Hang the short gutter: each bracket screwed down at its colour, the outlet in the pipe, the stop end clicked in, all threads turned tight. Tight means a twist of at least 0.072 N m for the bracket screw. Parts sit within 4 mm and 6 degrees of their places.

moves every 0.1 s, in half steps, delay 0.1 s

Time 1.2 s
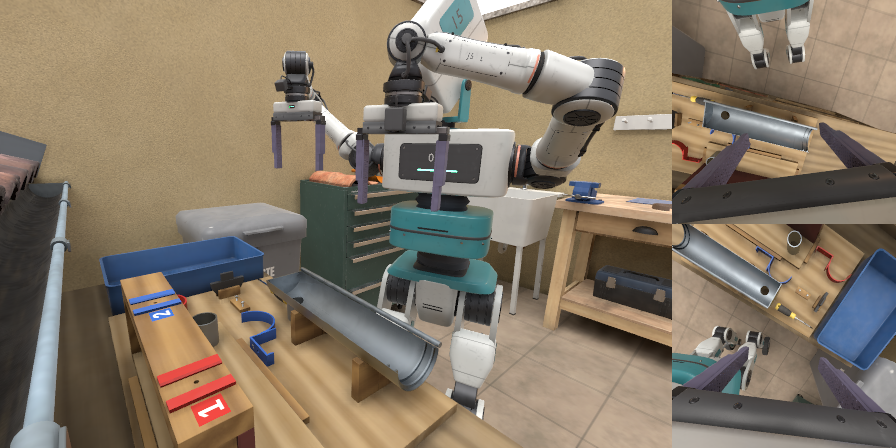C514 R474517481500600500412500548128e476467554 L530528399500600500588500452128e602479391

hold
R500494500 L500494500
R500480500e500482500 L500480500e500482500
R500464500e500464500 L500464500e500464500
R500458500e500458500 L500458500e500456500
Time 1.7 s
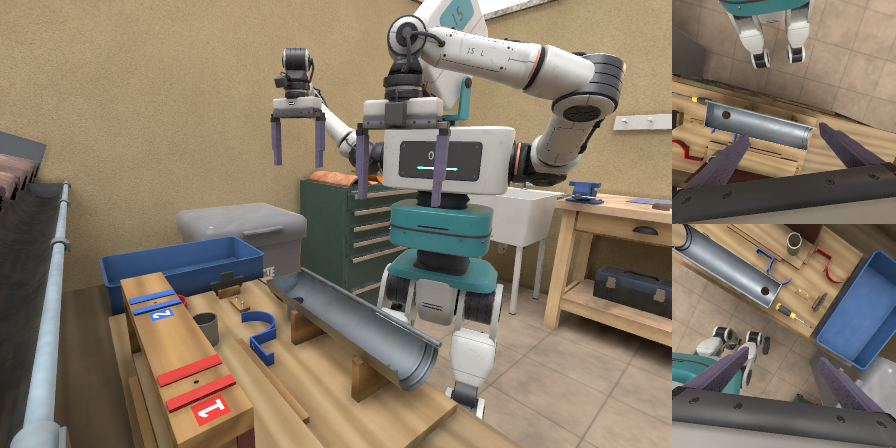C514 R474514481500600500412500548128e476465554 L530524399500600500588500452128e602477391

R500464500e500462500 L500462500e500460500
R500474500e497470501 L500474500e501470498
hold
hold
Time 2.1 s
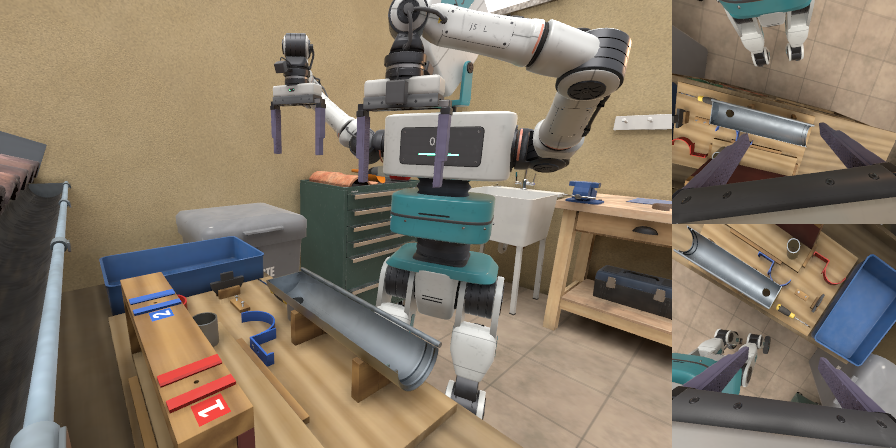C514 R474507481500600500412500548128e476456554 L530517399500600500588500452128e602469391

hold
hold
hold
hold
B501500496
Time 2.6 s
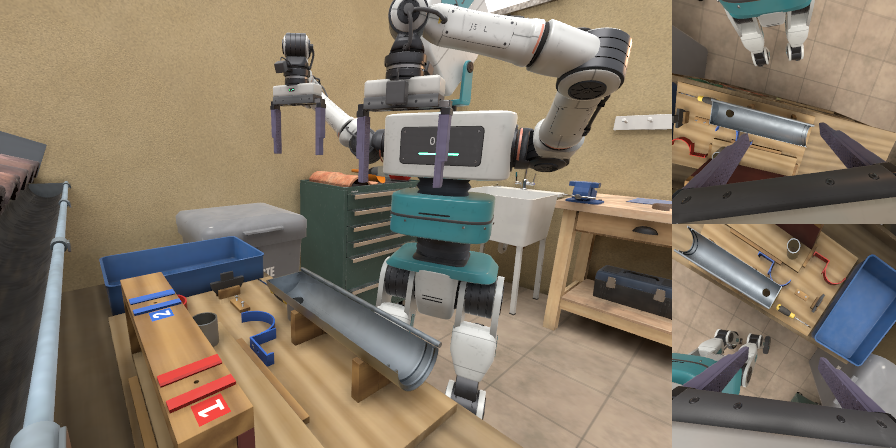C514 R475507481500600500412500548128e476456554 L530517399500600500588500452128e602468391

B501500490
B502500483
B503500477
R499500502 B504500471
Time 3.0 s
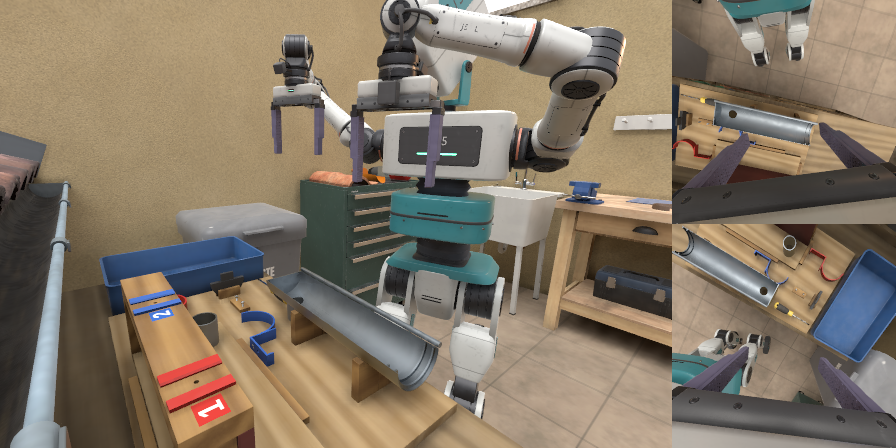C514 R474507484500600500414500551128e477456557 L526517401500600500586500449128e599468390

L498500499 B505500465
B506500459
L499500502 B506500454
L499500502 B507499449
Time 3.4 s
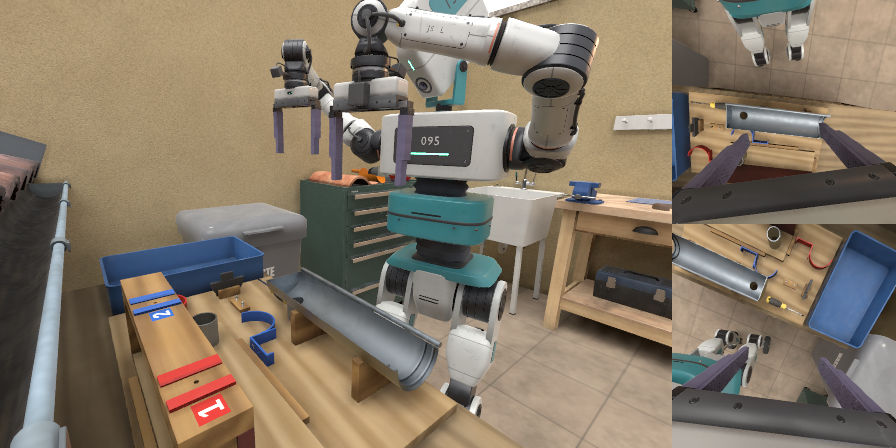C514 R472507495500600500421500561128e483457566 L514517406500600500580500439128e586468387

B508499444
B508500439
B509500435
B510499432
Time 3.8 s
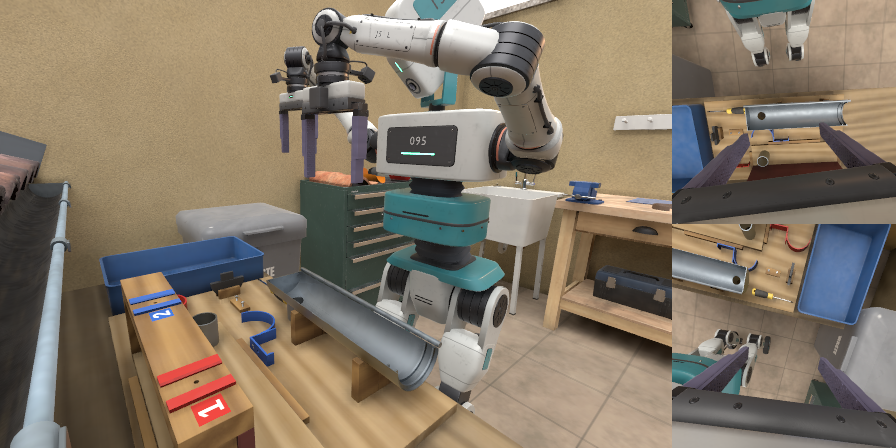C514 R472507512500600500433500574128e495457579 L497517417500600500567500426128e566468386

R499500502 B510499428
B510499425
B510499423
B511499421
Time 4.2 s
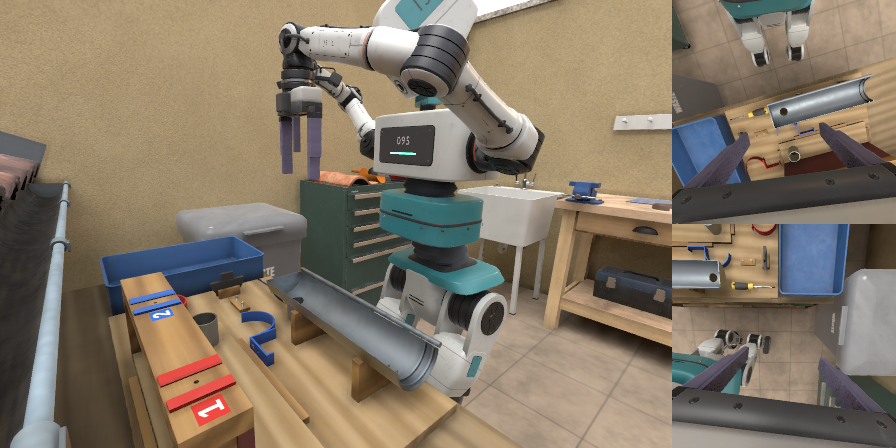C514 R477507537500600500454500589128e519457597 L477517438500600500546500411128e532468391

L499500502 B511500419
B511500418
R502500501 B511499418
B511499418
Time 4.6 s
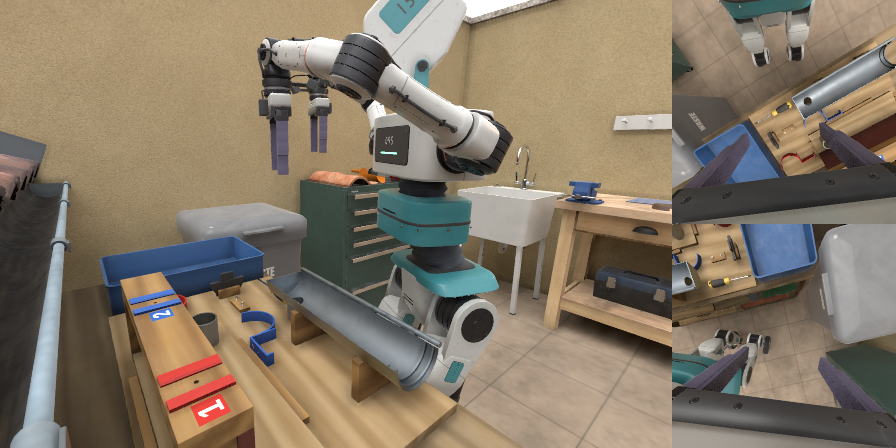C514 R486507555500600500475500597128e537457604 L464517460500600500525500403128e511468399

B511499418
B511499418
B511499420
B511499422
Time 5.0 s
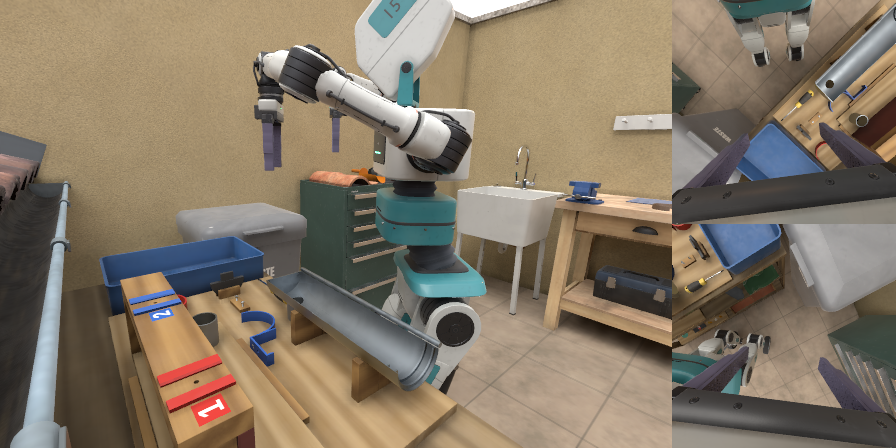C514 R504507576500600500503500600128e570457608 L456517491500600500497500400128e481468422

B511499425
B510500427
B509500430
B509499434
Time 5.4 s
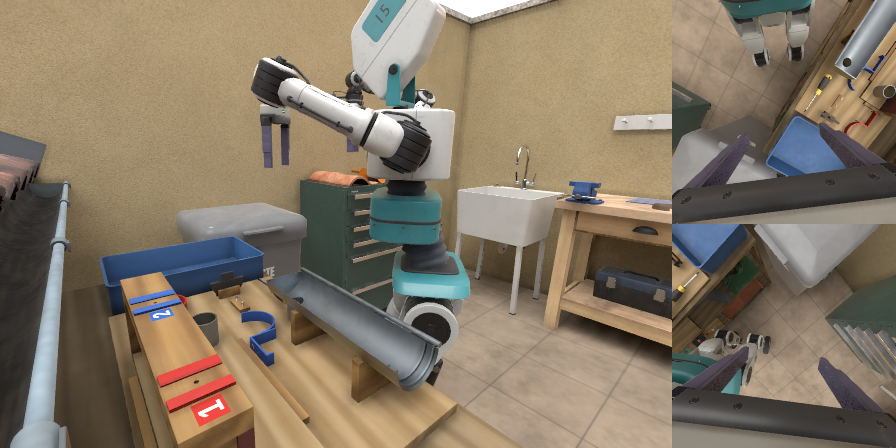C514 R520507587500600500523500597128e588457606 L455517513500600500477500403128e468468439

B509499438
R498500499 L498500499 B508500443
B507500448
B506500452
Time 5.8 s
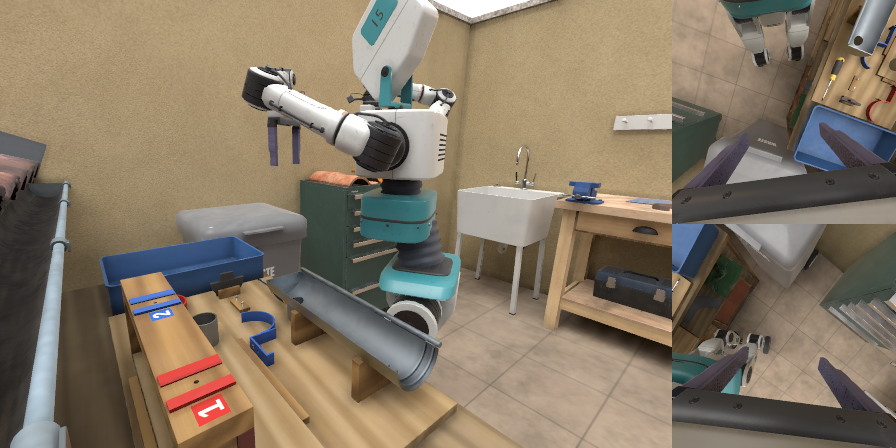C514 R536507595500600500541500591128e607457600 L458517534500600500459500409128e457468459

B506500457
B505500463
B504499469
B503499475
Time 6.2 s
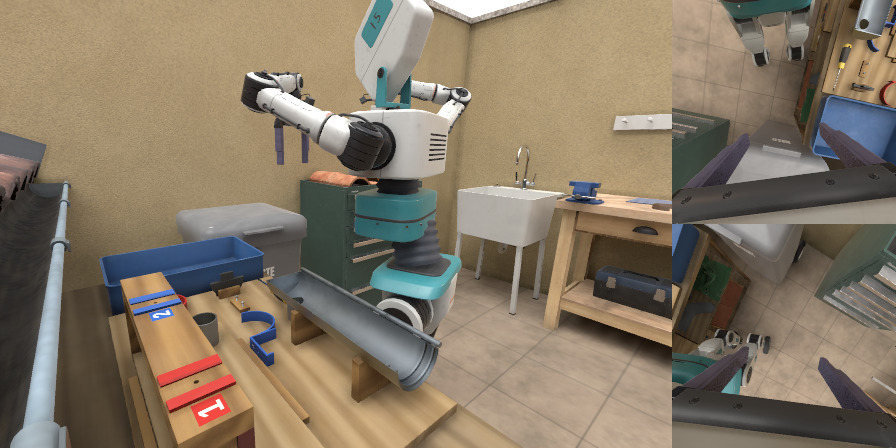C514 R547507598500600500552500585128e619457593 L463517547500600500448500415128e451468474

R500500500 B503500482
B502501488
R496500500 L497500497 B501500494
R498500499
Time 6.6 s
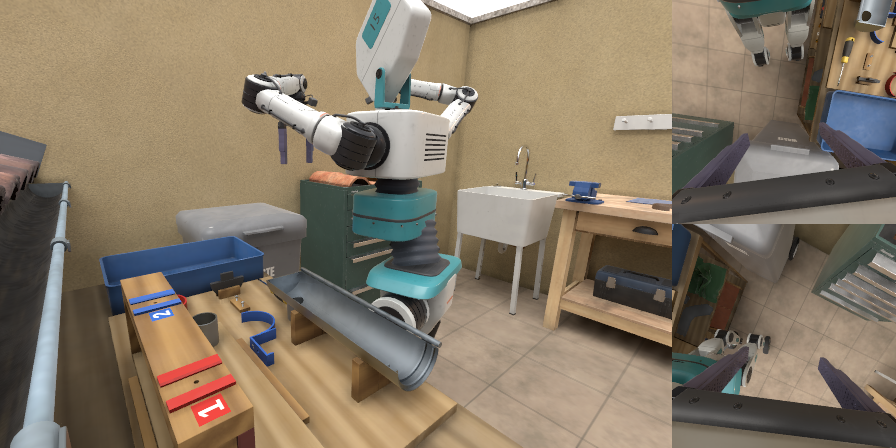C514 R552507599500600500557500582128e625457590 L465517552500600500443500418128e450468481

hold
hold
hold
L491510485498490499500
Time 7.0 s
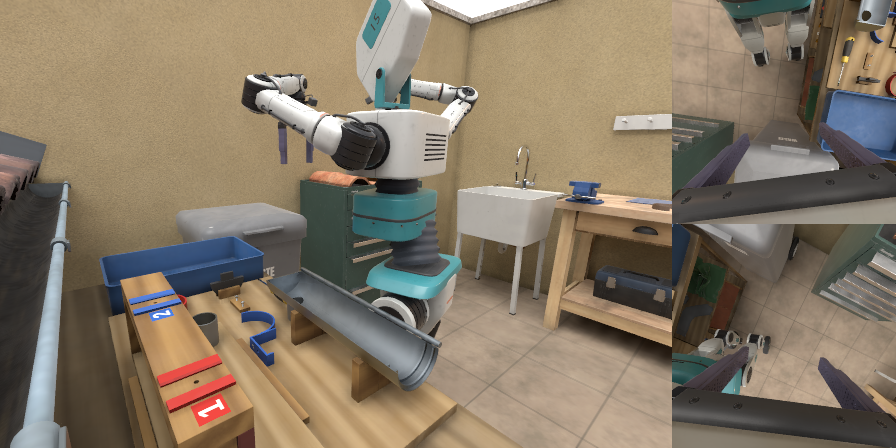C514 R552507599500600500557500582128e625456590 L465517552500600500443500418128e449468481

L483522469495478496500
L474536450492464494500
L465546435489452495500
L459552424489440495500
